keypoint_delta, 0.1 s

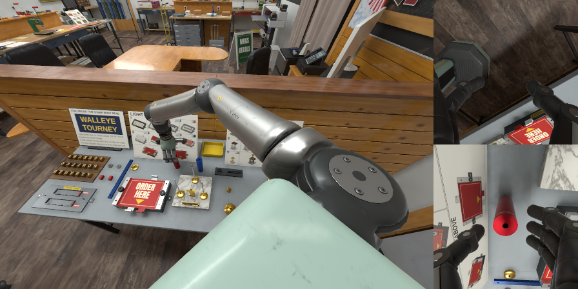R -246 657 498, 0 100 -1, 6 -1 -100, 56, tips 0 -38 145, 23 36 147, 0 35 147, -23 35 147. L -556 557 -63, 0 100 0, -66 0 75, 56, tips 0 37 145, 23 -95 136, 0 -36 147, -23 -95 136. Base. Camera 781, 0 75 66, 100 0 0

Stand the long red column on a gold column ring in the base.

R499520499501500493500500510t500505500i500495500m500495500r500495500 L500500500497500504503500497t500500500i500496496m500501500r500496496 B500500500
